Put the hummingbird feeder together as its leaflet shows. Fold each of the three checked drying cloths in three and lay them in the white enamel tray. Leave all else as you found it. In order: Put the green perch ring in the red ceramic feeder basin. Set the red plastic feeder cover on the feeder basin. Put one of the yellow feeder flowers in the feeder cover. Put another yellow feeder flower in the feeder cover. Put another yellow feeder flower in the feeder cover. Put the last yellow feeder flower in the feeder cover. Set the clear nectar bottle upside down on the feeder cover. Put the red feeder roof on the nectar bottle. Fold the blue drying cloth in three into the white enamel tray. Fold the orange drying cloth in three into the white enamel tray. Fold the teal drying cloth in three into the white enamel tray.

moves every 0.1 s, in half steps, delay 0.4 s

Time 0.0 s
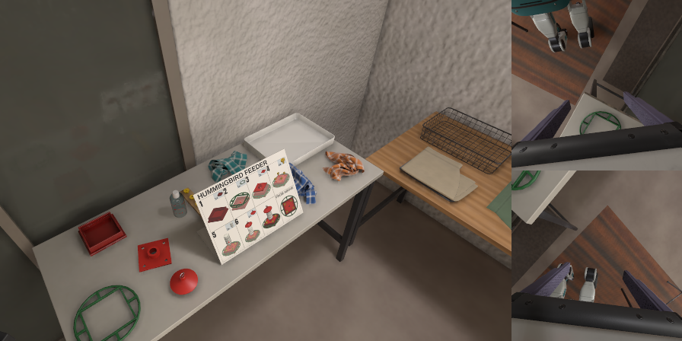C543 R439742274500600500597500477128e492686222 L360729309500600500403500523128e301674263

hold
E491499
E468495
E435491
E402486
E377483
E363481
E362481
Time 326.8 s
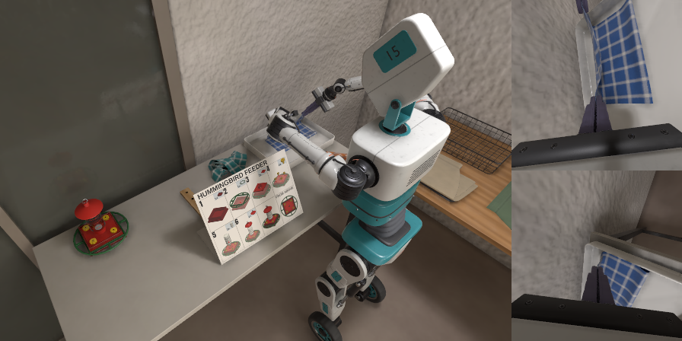C543 R569755633443578524551557436002e668672584 L524758597488579561552557436002e525673489

R509512489 L508510491
R509512489 L508510491e494506495
R509512489e513512500 L508510491498500499500e491512492
R509512489498500499500e516516500 L509512489e492510494
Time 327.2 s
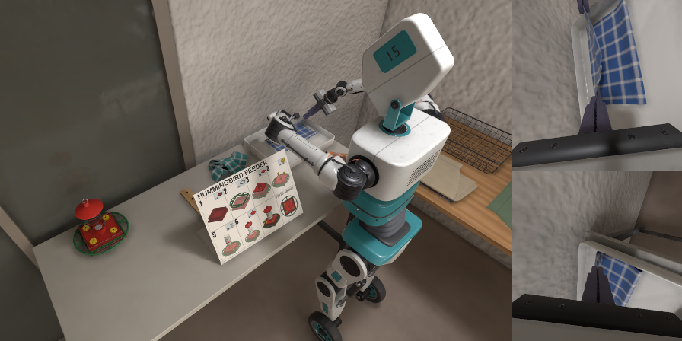C543 R571758630443579524552557436002e671674584 L526760595489579561552557436002e523674487

R509514487e510510501 L509512489e495506496
R509512489e508502499 L509512489
R509514489e506500500 L506512490
R509512489 L508510491
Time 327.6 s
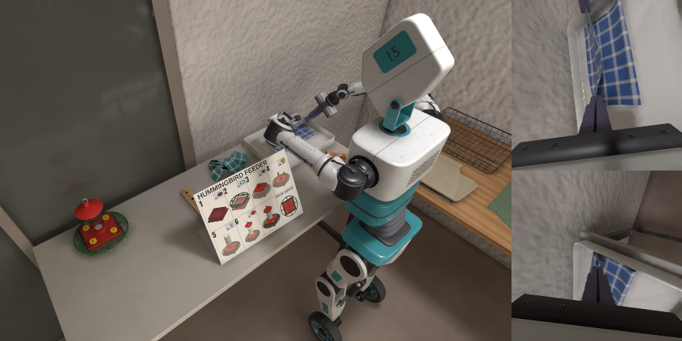C543 R573761628444579524552556436002e673675584 L527762593489579560553556436002e522675486

R509512489 L509512489498500499500
R509512489e514510499 L509512489
R509514487498500499500e514514499 L508514488
R510514488e514514499 L508512491
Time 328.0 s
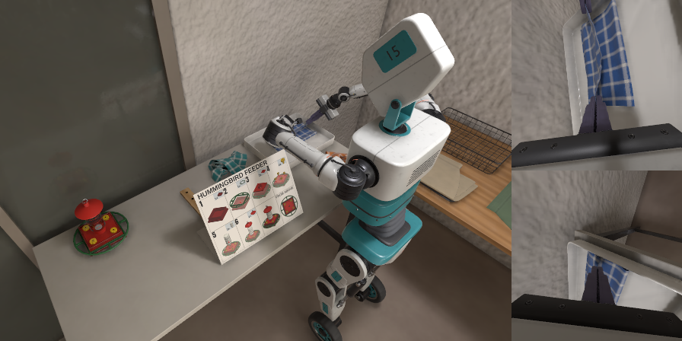C543 R575764625444580523552556435002e674676584 L529765591489579560552556436002e521676486

R509512489e508508499 L508512491498500499500
R509514489 L509510489
R508512491 L509512489
R509514489 L508510491
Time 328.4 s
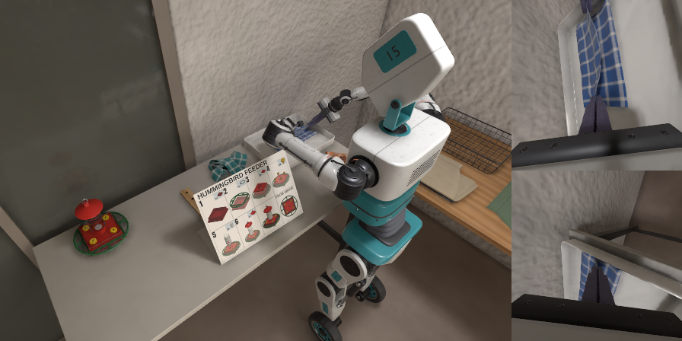C543 R577766622444580523552555435002e677677584 L531767589489580560553555436002e521676485

R508512491 L508510491
R505508494 L505506494
hold
hold
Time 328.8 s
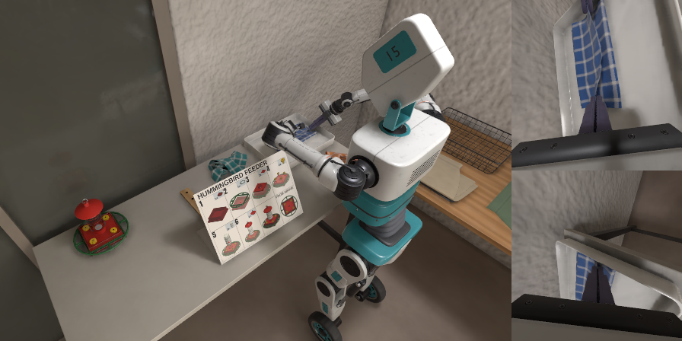C543 R579769620444580523552555435002e678679584 L533770587490580559553555435002e520677485

hold
hold
L500500500
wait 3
R500498500498500499528 L500500500500500500528
L500498500
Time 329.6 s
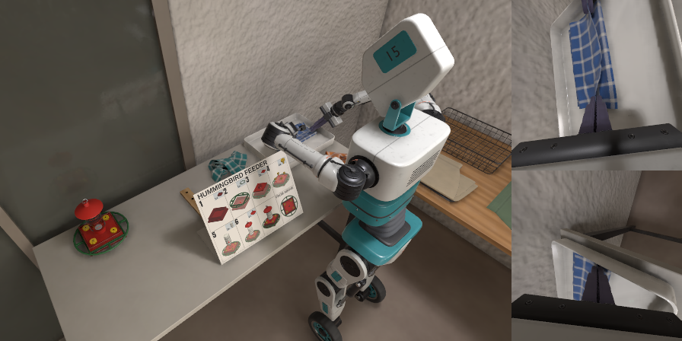C543 R580771619444580523553555435002e679679583 L534771586490580559553555435002e520678484

R500498500
L500498500
R501496498 L501496498
R503492497 L503494497
R505492494 L504490495
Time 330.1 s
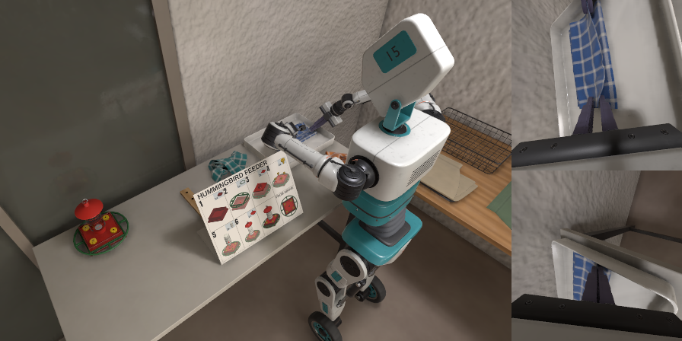C543 R580770619445581522553554435002e679679584 L534771585490580559553555435025e520678484

R505492491 L505490494
R508492488 L509492489
R511492483 L514494483
R514492480 L517492480
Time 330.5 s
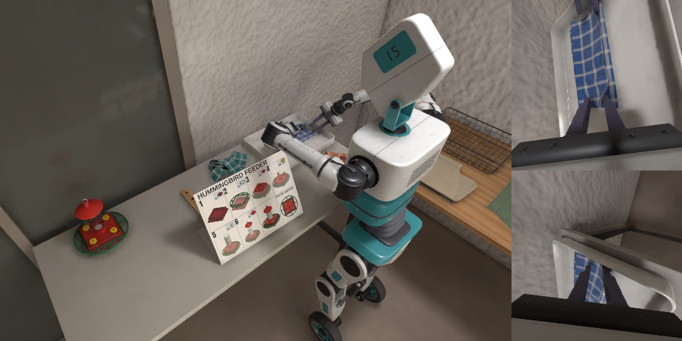C543 R580769619445580522553554435030e680679583 L534770585490580559553555435030e520677484

R517492477 L517490480
R517490477 L515490479
R515486476 L515486479e497482495
R514480478 L517480480
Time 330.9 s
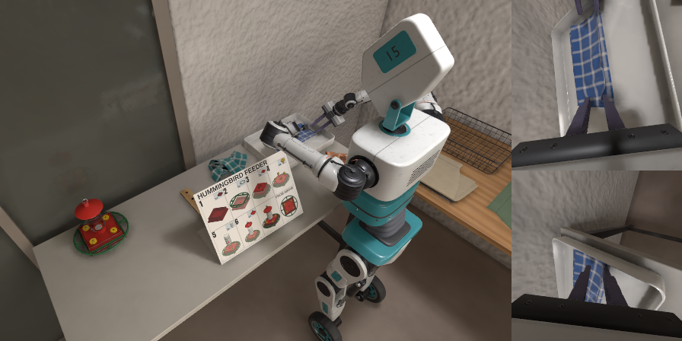C543 R582767615445580522553554435030e683678583 L536768582490580559553555435030e519675483

R513472482 L516472482
R510460485 L512460486
R506452490 L508454491
R502468494 L505468494
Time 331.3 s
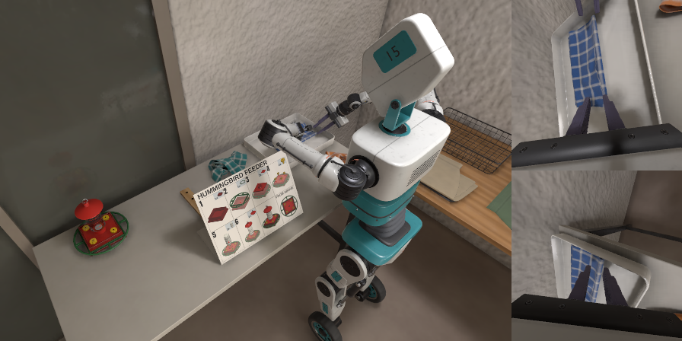C543 R585765610445580522553554435030e688677582 L540765578490580559553555435030e517672481

hold
R500500500
L499500502
R501498498499500502515 L502498501498500499504
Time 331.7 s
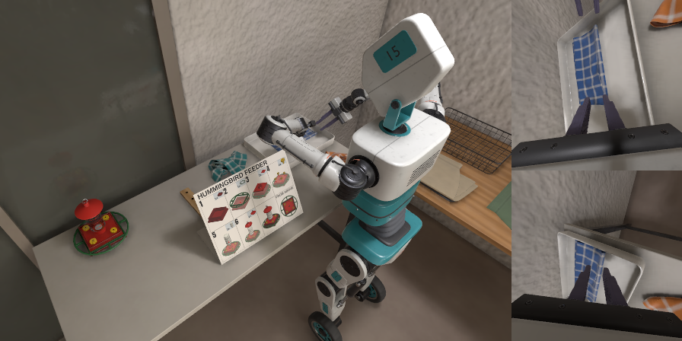C543 R587756608445580522553555435030e693674580 L542756575490580559553555435030e516666478

R503496497497498503500 L506494500498496496500
R505490494493498505500 L511488496498490493500
R509482492489498507500 L519480493496482486500
R512478492485496508500e525496489 L525474492496476481500
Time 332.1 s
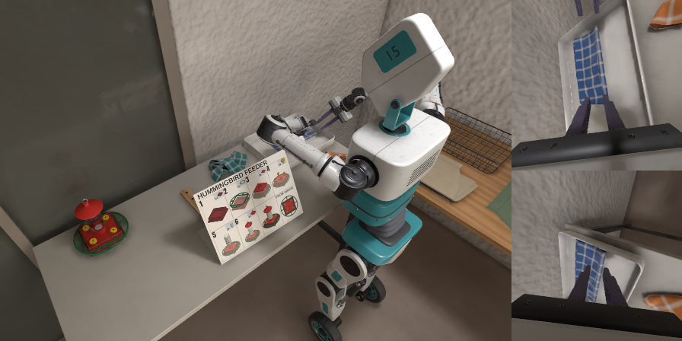C543 R587755607445580522553554435030e694674580 L542756575490580559553555435030e516665478

R513474490484496510500 L528472492496474481500
R513472488482496511500 L528472492496476481500
R514472486482494511500 L529472491497476479500
R514472486482494511500 L528472492497474479500e507484501
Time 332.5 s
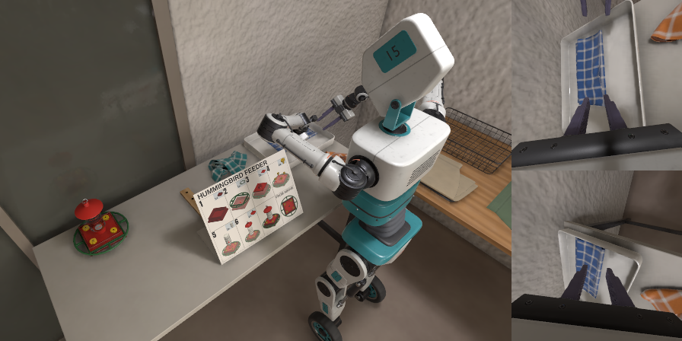C543 R589753606441579516552552432045e697674578 L545752574491582556564548440034e516664478

R514472486482496511500 L528472492496474481500
R516472487481496510500 L528470492496476481500
R516470487481496510500 L528470492496476481500
R514470486482494511500 L525472492494474479500
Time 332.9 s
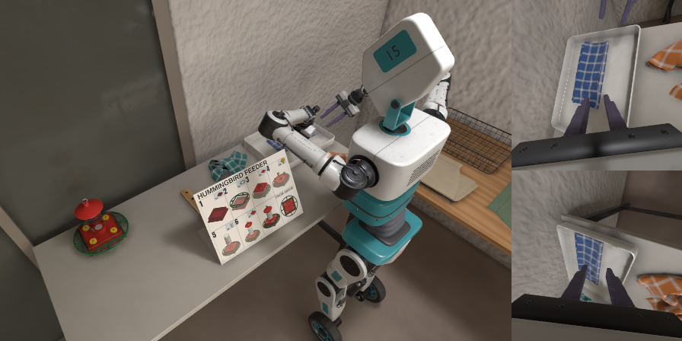C543 R592747603434575504550547428045e703675575 L551746572493585552581536453034e517662478

R516470487482494511500 L528472492494474479500
R517472486481496513500 L529472493496474481500
R514474483481496513500 L528472492497476479500
R514476480482496511500 L529474491497476479500
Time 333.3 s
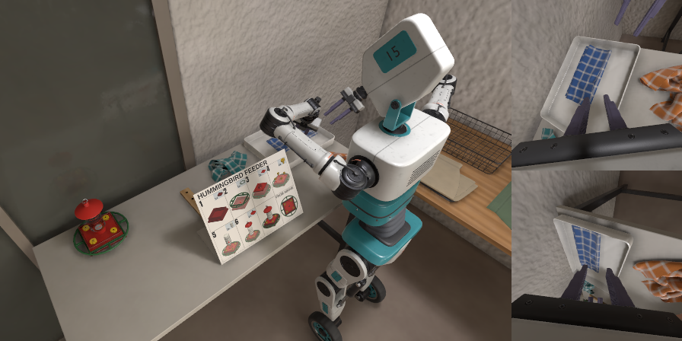C543 R595740601429570492549541423045e709678572 L557740570497588548592521468034e519659478

R514480478482494511500 L526488488496474481500
R514482478482494511500 L527506486496474481500
R515482479481496510500 L529516485494476479500
R515484476481496510500 L527520484494476479500
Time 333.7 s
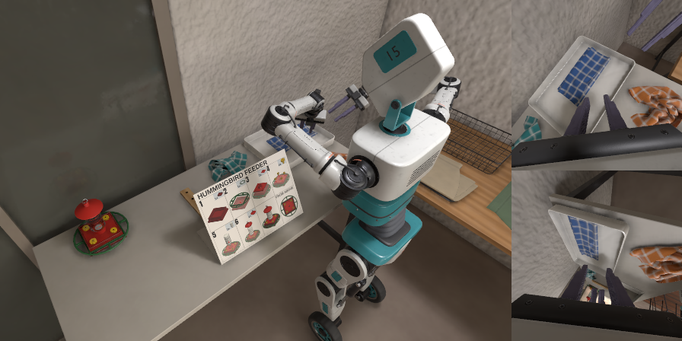C543 R599734597423561481548535419045e712679570 L563734568502589545599505487034e519657478

R515482476482494511500 L527520484497476479500
R515482476482494511500 L527522484497474479500e496506499
R515482476482496511500 L525520482496474481500
R515482476482496511500 L525520482496476481500
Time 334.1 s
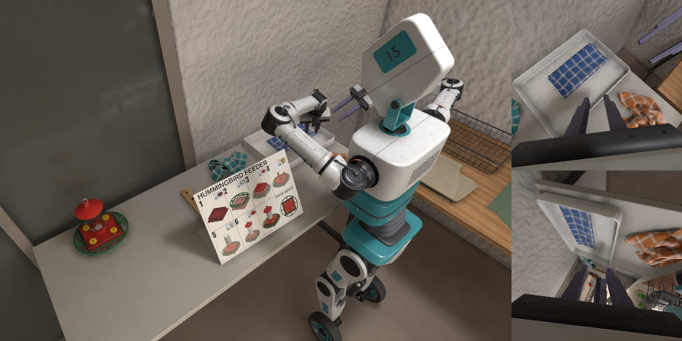C543 R602730592419551470548528417045e715680568 L569735565507590542599490506034e520657479

R515482476481494510500 L527520484496476481500
R515482479481494510500 L527522484496474481500
R515482479482496511500 L528522482495474478500
R517482477482496511500 L527520484495476478500
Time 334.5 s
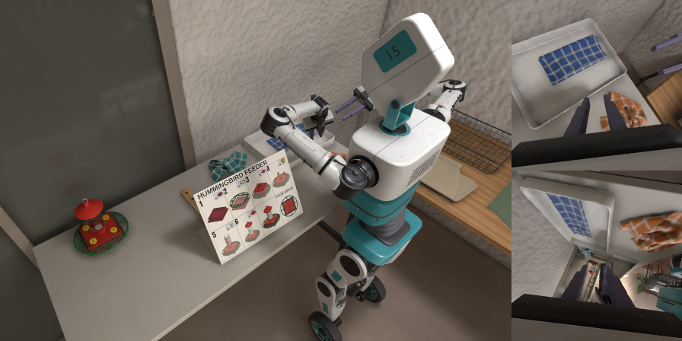C543 R605726587416539462549521415045e717681566 L575739561512590541594475526034e519659479

R515482476482496511500 L527518484496476481500
R515482479482496511500 L527518484496476481500
R517480477482494511500 L527520484496476481500
R517482477481494510500 L526520485496474481500
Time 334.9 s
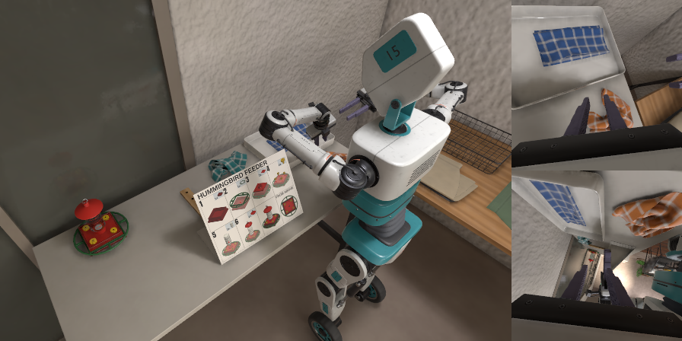C543 R609722582415526454550513415045e719682565 L581744558519589541582463544034e518662479

R514484480481496510500 L527520484497474479500e497516500
R514486483484496510500 L526518485497476479500
R513488485488496508500 L520514488496480483500
R509490489492498506500 L515510492496486489500
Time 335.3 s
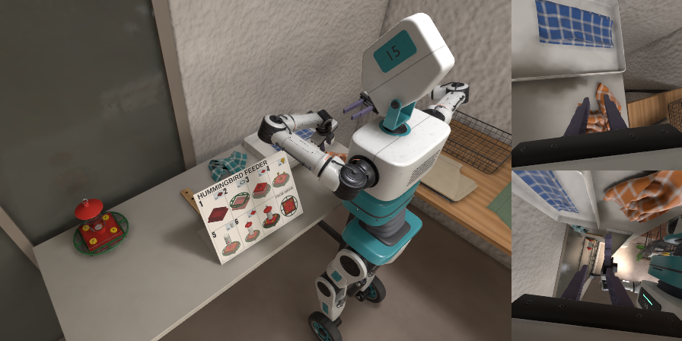C543 R612718577415513448553506415045e720682563 L587748554524587542566453559034e516666479

R505494494
hold
L500500500500500500500
hold
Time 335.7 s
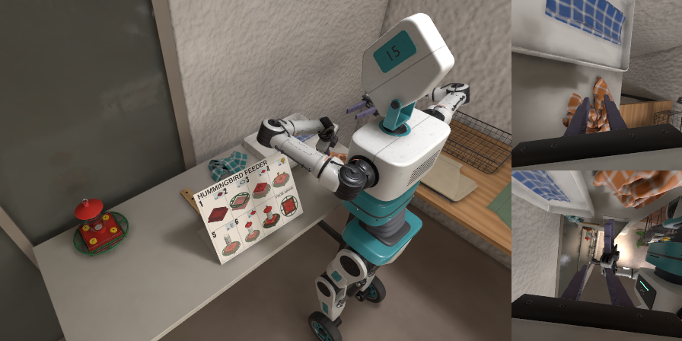C543 R615715574416501446554500416045e721683563 L592752551528585544548447570034e515670478

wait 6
L502508504
L504516508
L505524512
L507528516
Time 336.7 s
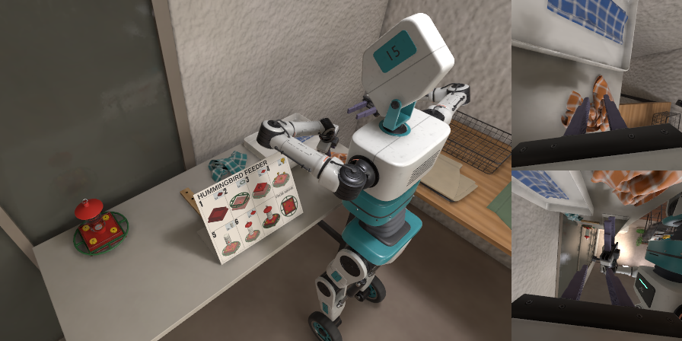C543 R616714573416500446554500416045e721683562 L593752551529585544546447571034e515672479

L509528518
L507530516
L506530518
L506530518e513518516
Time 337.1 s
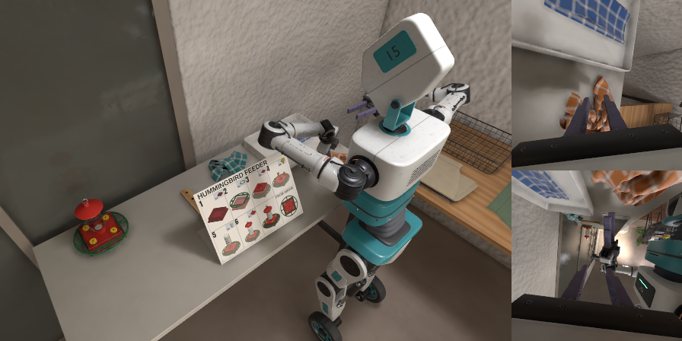C543 R616714573416500446554500416045e721683562 L594756553529585544546447571034e516674480

L509528518e514514517
L510530516e514516514
Re500504500 L508530515
L508528515
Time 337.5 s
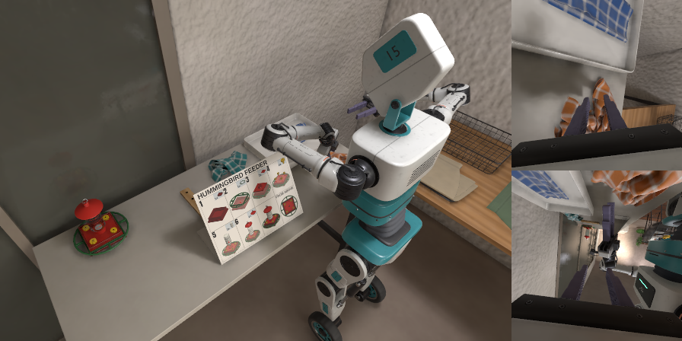C543 R616714573416500446554500416045e721683562 L595763557529585544546447571034e519679484

L508524512
L506518508
L503508505
hold
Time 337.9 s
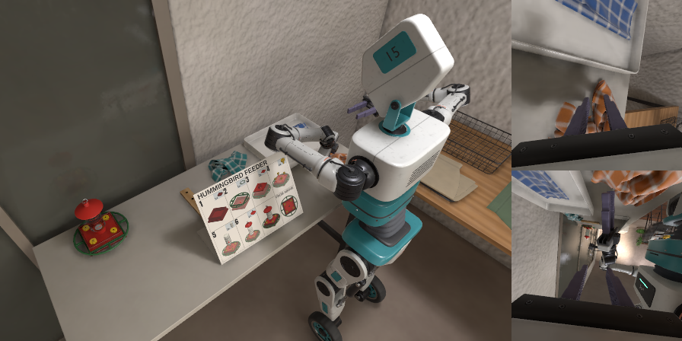C543 R616714573416500446554500416045e722684562 L597769560529585544546447571034e523682487

hold
L499496502500500500466
L499492502
L500492503
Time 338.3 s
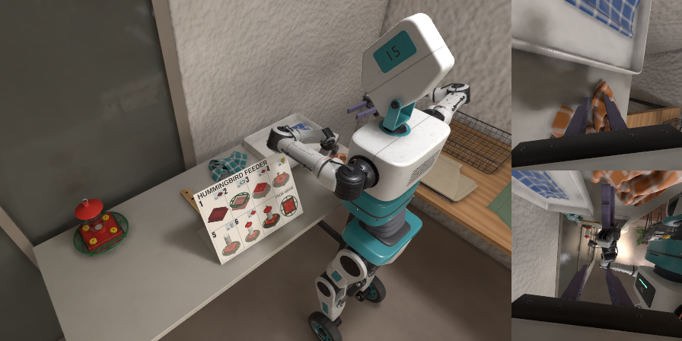C543 R616714573416500446554500416045e722683562 L598772562529585544546447571034e525685489

L503496503
L505498504
L502500504
L500500503
L502500501
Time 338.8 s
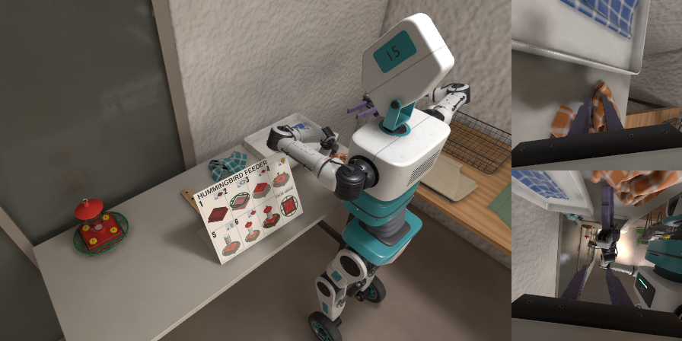C543 R616714573416500446554500416045e722683562 L598771562529585544546447571015e525685489

hold
hold
hold
L498490496502502501500
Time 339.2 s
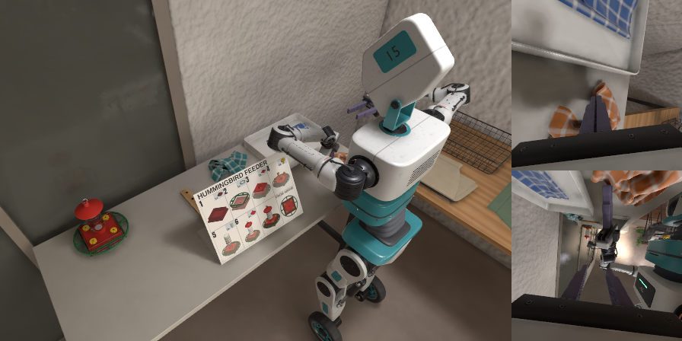C543 R616714573416500446554500416045e722683562 L599771563529585544546447571002e525685489

L499478492502504501500
L500462487502506504500
L501450483503508505500
L500446482503510505500e491452489
L498446480503512505500e492450488
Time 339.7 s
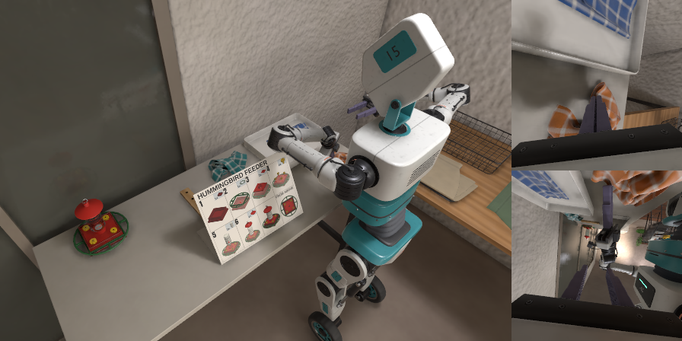C543 R616714573416500446554500416045e722683562 L599770563529585544547447571002e525684489

Re497496503 L498446480502512507500e493456486
L497446482504514508500
L493446484507518511500
L490448484507524514500
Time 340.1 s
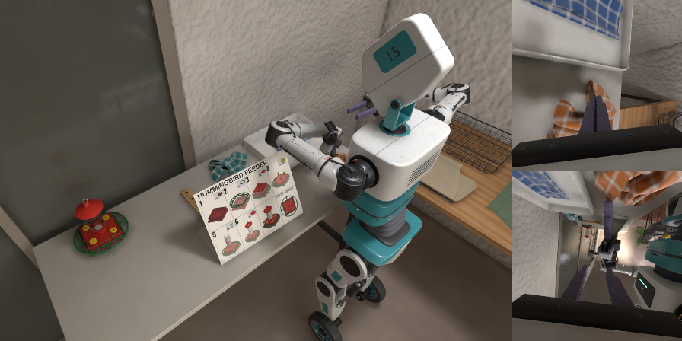C543 R616714573416500445555500416045e722683562 L599760559528585545553447567002e523677487

L486446486508526515500
L486446486508526515500
L486446486508524515500
L487446484506524515500
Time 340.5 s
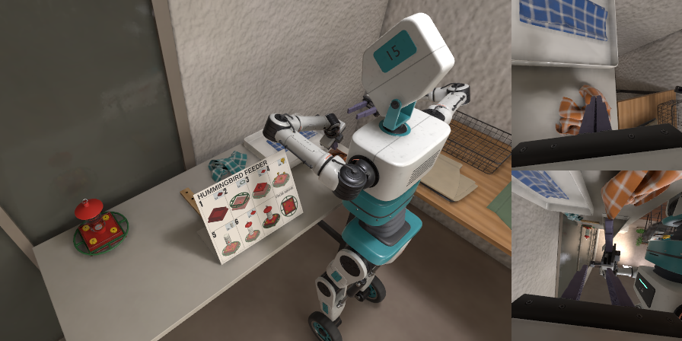C543 R616714573416500445555500416045e721683562 L598748555528585545563449558002e521668484

L486448486506524515500e494462474
L486446486508526515500
L486446486508526515500
L486446486508524515500
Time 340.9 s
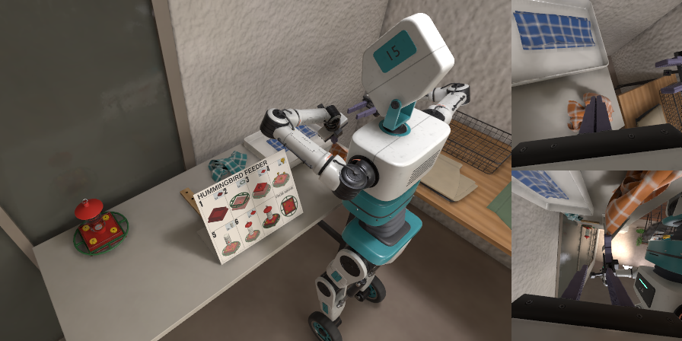C543 R616714573416500445555500416045e721683562 L595736552527585545578453541002e518659478

L486448486508524515500
L486446486507526514500
L486446486507526514500
L486446486508524515500
